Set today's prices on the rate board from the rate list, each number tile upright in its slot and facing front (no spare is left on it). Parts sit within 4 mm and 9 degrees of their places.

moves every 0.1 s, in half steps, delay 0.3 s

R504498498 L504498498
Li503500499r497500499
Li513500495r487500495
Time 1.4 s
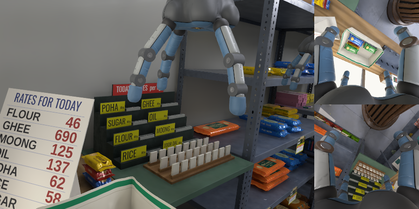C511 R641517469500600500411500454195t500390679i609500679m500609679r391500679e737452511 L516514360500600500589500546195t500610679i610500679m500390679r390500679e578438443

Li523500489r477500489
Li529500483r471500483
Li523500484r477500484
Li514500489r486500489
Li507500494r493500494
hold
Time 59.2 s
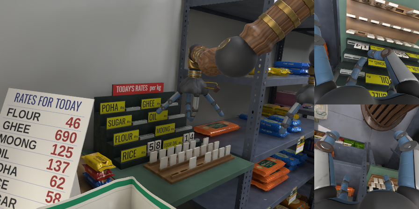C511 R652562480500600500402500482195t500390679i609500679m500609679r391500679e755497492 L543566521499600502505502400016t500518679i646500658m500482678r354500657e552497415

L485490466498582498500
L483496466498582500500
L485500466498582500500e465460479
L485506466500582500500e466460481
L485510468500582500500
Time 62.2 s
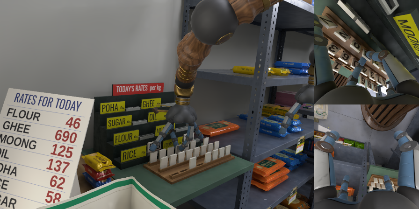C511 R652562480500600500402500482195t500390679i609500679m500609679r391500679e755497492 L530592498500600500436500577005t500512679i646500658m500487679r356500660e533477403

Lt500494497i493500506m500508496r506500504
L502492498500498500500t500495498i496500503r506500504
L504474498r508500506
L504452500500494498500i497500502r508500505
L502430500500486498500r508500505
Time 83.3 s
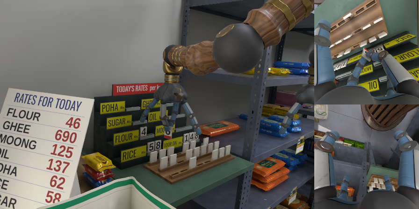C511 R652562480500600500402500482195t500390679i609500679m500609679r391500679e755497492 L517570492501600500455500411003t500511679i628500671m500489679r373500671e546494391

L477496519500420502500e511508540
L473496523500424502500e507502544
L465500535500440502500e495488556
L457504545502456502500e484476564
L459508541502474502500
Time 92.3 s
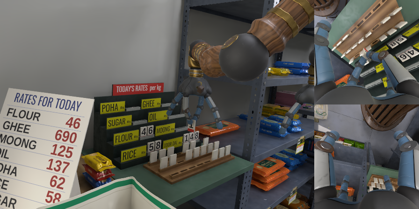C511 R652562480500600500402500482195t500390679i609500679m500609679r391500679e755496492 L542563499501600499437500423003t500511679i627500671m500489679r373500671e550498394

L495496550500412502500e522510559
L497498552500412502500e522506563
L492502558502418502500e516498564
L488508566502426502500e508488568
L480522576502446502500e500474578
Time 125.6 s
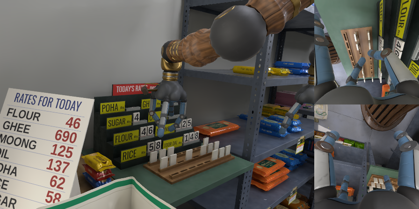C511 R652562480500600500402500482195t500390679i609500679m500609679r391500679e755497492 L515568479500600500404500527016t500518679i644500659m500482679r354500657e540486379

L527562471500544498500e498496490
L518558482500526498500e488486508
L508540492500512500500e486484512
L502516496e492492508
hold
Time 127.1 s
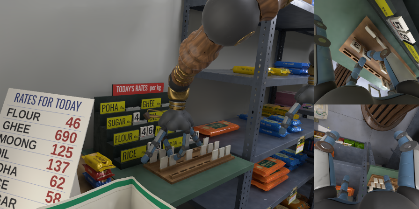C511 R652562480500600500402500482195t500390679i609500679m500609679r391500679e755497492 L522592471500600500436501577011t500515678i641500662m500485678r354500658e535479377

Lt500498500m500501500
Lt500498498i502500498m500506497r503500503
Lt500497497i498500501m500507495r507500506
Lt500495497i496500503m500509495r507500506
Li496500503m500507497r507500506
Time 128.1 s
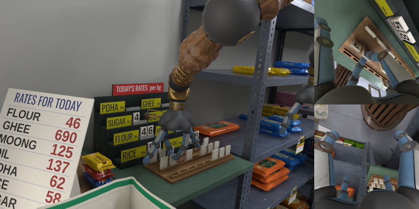C511 R652562480500600500402500482195t500390679i609500679m500609679r391500679e755497492 L523591471500600500436500577003t500511679i634500668m500488679r363500665e535479377

L490426518500454500500r503500502
L489446522498436500500
L487458524498424498500i496500502r504500503
L487464524500416500500i495500503r503500502
L485466526500414500500
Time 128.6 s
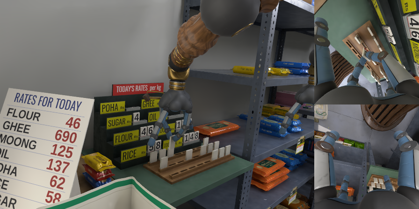C511 R652562480500600500402500482195t500390679i609500679m500609679r391500679e755497492 L520573474500600501417499555003t500511679i633500668m500488679r366500667e533474373

L483468528500414500500i496500502r501500500
L483470528500414500500
L483472530500416502500r502500501
L481476532500416502500r503500502
L481478534500414500500e509516548
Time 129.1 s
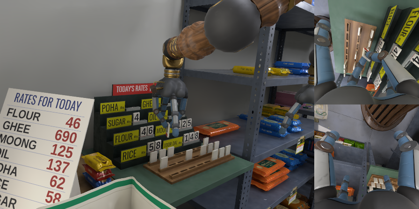C511 R652562480500600500402500482195t500390679i609500679m500609679r391500679e755497492 L515564482501600500402501478003t500511679i627500671m500488679r370500670e537482379

L479478533500414500500e507512550
L479480533500414502500e509512552
L479484533500414502500e509510552
L479486533500414502500
L477486535500414502500
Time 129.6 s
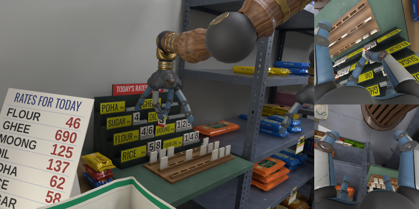C511 R652562480500600500402500482195t500390679i609500679m500609679r391500679e755497492 L509558491501600500450500414003t500511679i626500671m500488679r373500672e540487390

L477488537500414502500
L475492541500418502500e500494560
L469494547500424502500e494482566
L458502561502444502500
L454512569502464502500
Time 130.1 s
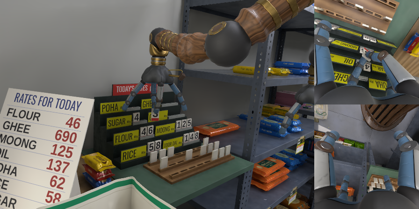C511 R652562480500600500402500482195t500390679i609500679m500609679r391500679e755496492 L503555502501600499530499405003t500511679i626500671m500488679r373500672e543490404

L461516557500482502500
L475518535502494502500
L488510514
hold
L502494496
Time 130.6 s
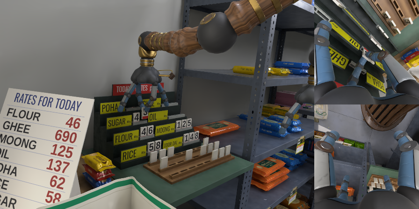C511 R652562480500600500402500482195t500390679i609500679m500609679r391500679e755497492 L491558517501600499565498424003t500511679i626500671m500488679r373500672e541482425

hold
L502498500500500502500
L502500498502500504500
L504502498
L504506496
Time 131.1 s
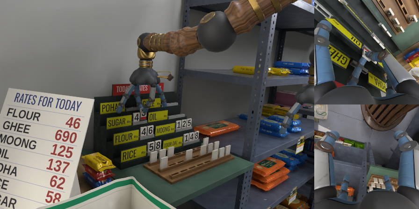C511 R652562479500600500402500482195t500390679i609500679m500609679r391500679e755497492 L490559518500600500565500424003t500511679i626500671m500488679r373500672e541481427

L504508496
L502510496
L502508498
hold
L504498498
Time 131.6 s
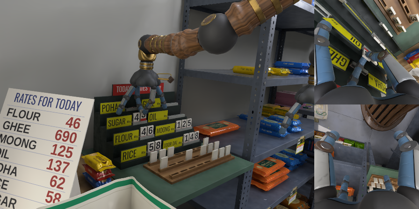C511 R652562480500600500402500482195t500390679i609500679m500609679r391500679e755497492 L490561518499600501565501424003t500511679i626500671m500488679r373500672e542482426

hold
hold
Lt500496499m500506497
Lt500499499m500502499
Lt500501500m500499500
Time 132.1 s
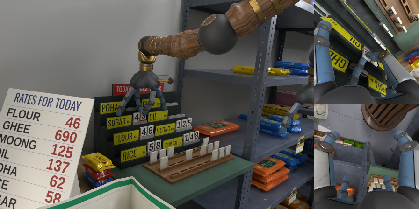C511 R652562480500600500402500482195t500390679i609500679m500609679r391500679e755497492 L490562518499600501565501424003t500511679i626500671m500488679r373500672e542483426

Lm500499500
Lt500502500m500498500
Lt500502500m500497500
Lt500503500
Li507500496r493500495
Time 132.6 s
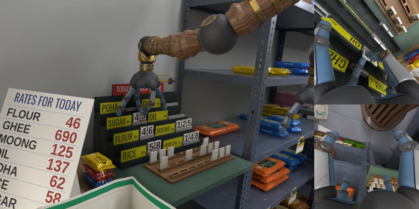C511 R652562480500600500402500482195t500390679i609500679m500609679r391500679e755497492 L490562518499600501564501424006t500512680i626500671m500487680r373500672e542483426

Li512500492r487500491
Lt500500499i513500491m500500499r485500489
L504494498t500502499i512500491m500499499r488500491
L506480498i508500494m500498500r492500494
L514466496500502500500i506500495m500498500
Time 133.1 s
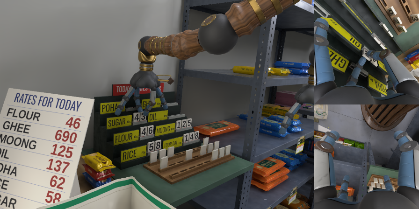C511 R652562480500600500402500482195t500390679i609500679m500609679r391500679e755497492 L490562518499600501564501424012t500515679i634500667m500484680r365500666e542483426

L544464495500510500500i504500497r498500498e498506482
L576470496500520500500m500499500e507518474
L586478496500538500500r498500498e511522474
L586486496500558500500r496500496e507516480
L580494496498574498500e500506484
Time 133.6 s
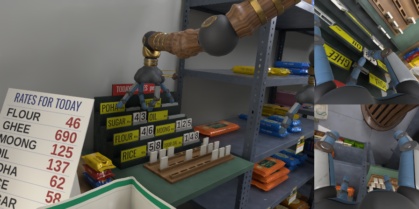C511 R652562480500600500402500482195t500390679i609500679m500609679r391500679e755497492 L497556518499600501560502420015t500517678i646500658m500483679r356500660e542484423

L574496496498582498500e496498488
L572498496498586500500e492494490
L570500496498588500500r497500497
L570502496498588498500
L570502496498586498500
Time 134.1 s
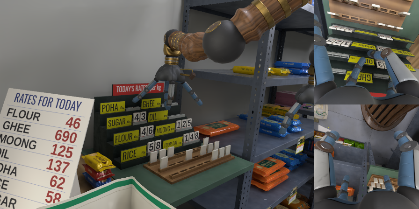C511 R652562480500600500402500482195t500390679i609500679m500609679r391500679e755496492 L518554518498600502502502400015t500517678i646500658m500482679r357500660e544488415

L570504498498586498500e486484502
L570508498498586500500r497500497e484480504
L568510496498586500500e486482506
L568512496500586498500e488484508
L568516496500586498500r497500497e488482512
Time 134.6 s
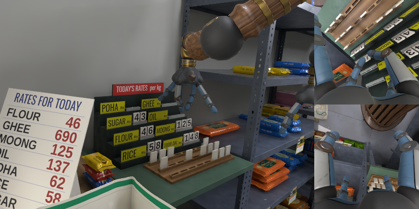C511 R652562480500600500402500482195t500390679i609500679m500609679r391500679e755497492 L537555517499600501427500432015t500517678i646500658m500482679r358500661e541486412

L568520496500586498500
L566522496498586498500r497500497
L564526496498586500500r497500497
L564536498500584500500r497500497
L564546498500578498500r494500494
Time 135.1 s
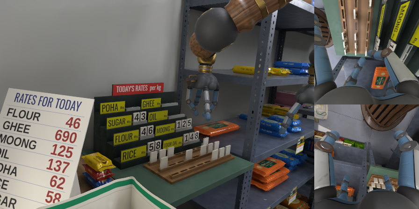C511 R652562480500600500402500482195t500390679i609500679m500609679r391500679e755497492 L555561516500600500400500509015t500517678i646500658m500482679r360500662e537482413

L560564496500562498500r493500494
L552580495502542500500
L536576495502524500500r497500497
L520558497500510500500r497500497
L506530498500502500500
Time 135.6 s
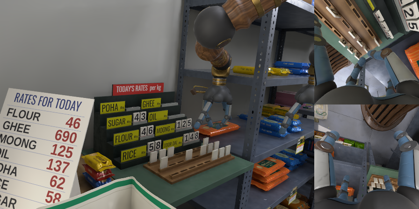C511 R652562480500600500402500482195t500390679i609500679m500609679r391500679e755497492 L572575516500600499430501571015t500517678i646500658m500482679r358500662e537479420

Lr497500497
L502498498502500500500r495500496
hold
L502500498
L502514498
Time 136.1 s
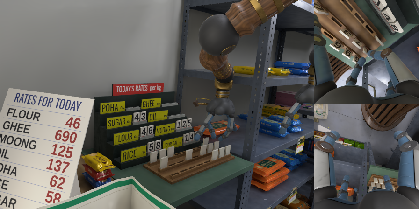C511 R652562480500600500402500482195t500390679i609500679m500609679r391500679e755497492 L575586516500600499436501576015t500517678i646500658m500482679r358500661e542484422

L502528498m500501500r498500498
L502530498t500497499i498500501m500505498r500500499
L502520498t500499500i500500499m500502500r499500498
L502508498t500496500i501500499m500505500
Lt500497501
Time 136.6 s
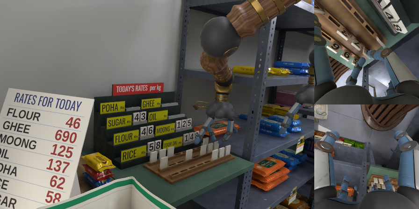C511 R652562480500600500402500482195t500390679i609500679m500609679r391500679e755497492 L575590516500600500436501577015t500517678i646500658m500483679r356500659e543485422

Lt500496500m500505500
Lt500496500m500505500
Lt500495500m500505500
Lt500498498i498500502m500504497r495500496
Lt500497497i493500506m500507495r499500499
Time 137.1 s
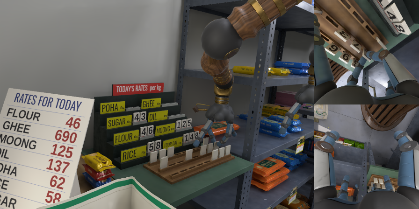C511 R652562480500600500402500482195t500390679i609500679m500609679r391500679e755497492 L575592516500600500436500577005t500513679i647500657m500488679r360500662e544486423

L502500498r502500501
Lt500494498i492500506m500508496r504500503
L502492498i492500506m500508497r503500502
L502474498500498500500i492500506
L500452500500496500500i492500505r498500499
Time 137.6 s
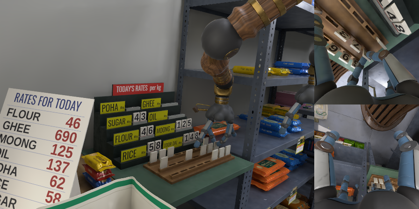C511 R652562480500600500402500482195t500390679i609500679m500609679r391500679e755497492 L575592516500600500436500577003t500512678i641500662m500489679r363500665e544486422

L492430504500486500500i493500504
L484416508500472500500
L480428511500454500500i497500502m500509495r499500499e490486500
L478448513500438500500
L474462515498424500500
